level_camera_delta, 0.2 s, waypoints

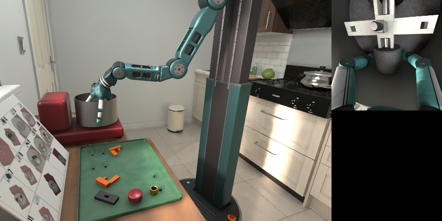R -307 324 868, -16 99 -6, 98 15 -15, 71, tips 0 -37 152, 37 21 156, -45 26 153. Base. Camera 445, 1 31 95, 100 -4 0

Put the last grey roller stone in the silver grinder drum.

R500498500500500500485t500505499i489493498m500500500 B500500500
